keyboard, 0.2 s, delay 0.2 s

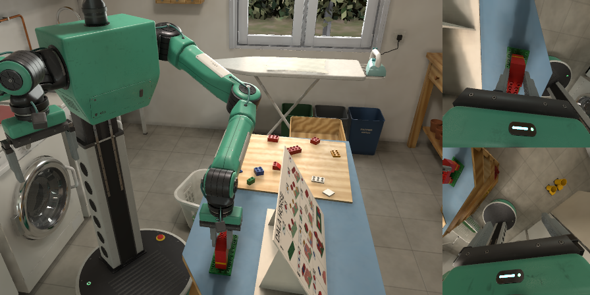R -386 428 670, 0 100 0, -71 0 -71, 110. L -11 754 757, 0 100 1, -98 0 18, 31. Base. Camera 840, -1 50 86, 100 2 0

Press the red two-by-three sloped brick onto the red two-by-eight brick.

L> z18
